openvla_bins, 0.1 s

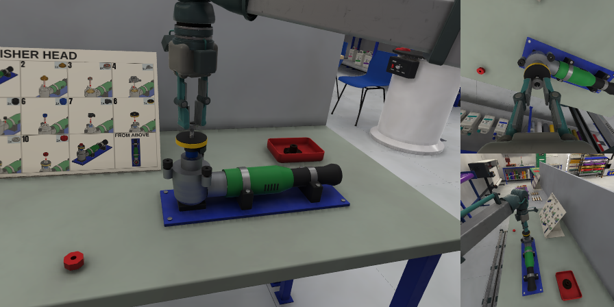R -71 -65 592, -7 90 44, 79 -22 57, 22. Base. Camera 403, 7 -90 -44

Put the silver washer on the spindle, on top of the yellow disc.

128 130 129 128 128 128 48 128 128 128
